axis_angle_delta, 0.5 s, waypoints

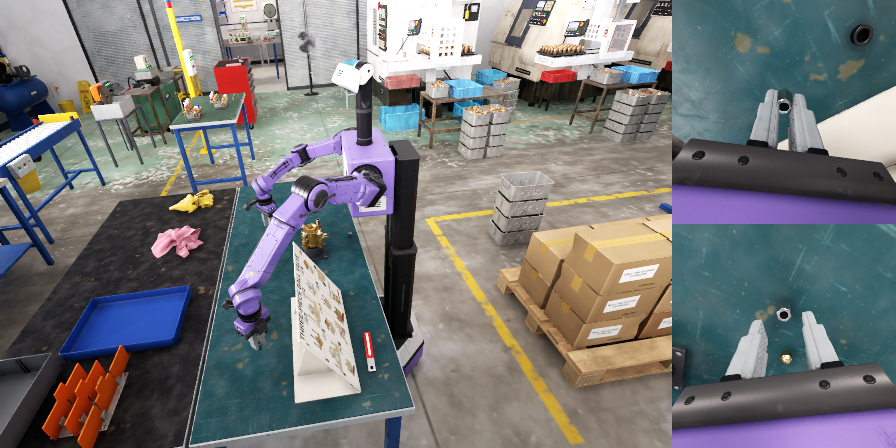R 496 -77 68, 0 0 -100, 63 -78 0, 40. L 476 605 79, 1 1 -100, -66 -75 -1, 16. Base. Camera 235 1339 982, -3 -83 -55, -100 8 -6

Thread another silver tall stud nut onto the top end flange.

right position: 0.0 0.0 0.0
left position: 0.7 -15.8 4.3; rotation: -0.05 0.03 -1.00 12.6; gripper: 0.0
base: 0.0 0.0 0.0
